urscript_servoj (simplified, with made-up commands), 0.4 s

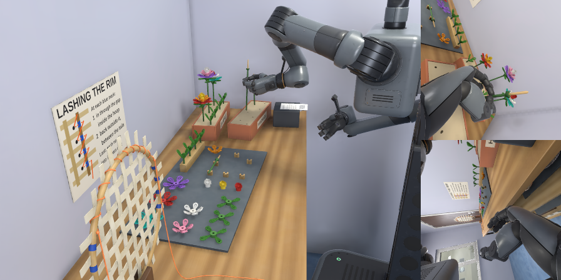R joints -43 15 -10 111 -75 83 -160, 217 -57 941, -34 83 44, 64 55 -53, 50, tips 17 13 124, 27 79 125, 6 80 125, -16 80 121. L joints 111 14 -106 93 -143 91 53, 588 -97 1067, 91 -42 -1, -39 -85 36, 0, tips 17 -37 107, 24 -51 109, 6 -45 63, -14 -43 57. Torso joints 681. Base. Camera -25 1328 1491, 45 -79 -41, -88 -47 -5
right: servoj([-0.7573, 0.2679, -0.1763, 1.9400, -1.3142, 1.4404, -2.7922])
right: rq_move(122)
right: set_thumb([0.017, 0.013, 0.124])
right: set_index([0.027, 0.079, 0.125])
right: set_middle([0.006, 0.080, 0.125])
right: set_ring([-0.016, 0.080, 0.121])
left: servoj([1.9322, 0.2396, -1.8580, 1.6252, -2.4949, 1.5885, 0.9250])
left: rq_move(255)
left: set_thumb([0.017, -0.037, 0.107])
left: set_index([0.024, -0.051, 0.109])
left: set_middle([0.006, -0.045, 0.063])
left: set_ring([-0.014, -0.043, 0.057])
set_torso([0.681])
set_base([0.000, 0.000, 0.0000])

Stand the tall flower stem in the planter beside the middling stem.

right: servoj([-0.7577, 0.2678, -0.1761, 1.9400, -1.3139, 1.4408, -2.7932])
right: rq_move(121)
right: set_middle([0.006, 0.081, 0.125])
left: servoj([1.8995, 0.2430, -1.8456, 1.6219, -2.5202, 1.5714, 0.9994])
left: set_thumb([0.019, -0.043, 0.105])
left: set_index([0.023, -0.043, 0.104])
left: set_middle([0.006, -0.045, 0.064])
left: set_ring([-0.013, -0.043, 0.057])
set_base([0.000, 0.000, -0.0003])
